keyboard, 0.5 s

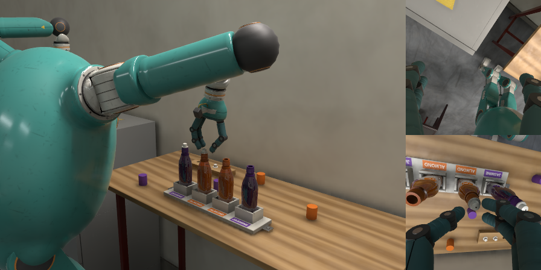R 11 316 1053, -14 98 12, -83 -18 53, 23, tips 0 -20 146, 12 19 146, -12 20 147. L -536 205 1443, -1 100 -1, 97 0 -25, 126, tips 0 75 145, 12 -74 147, -12 -74 147. Base. Camera 501, 0 26 97, 100 0 0

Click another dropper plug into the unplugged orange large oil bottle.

R> d8 f3 w61 k3 q2 l3
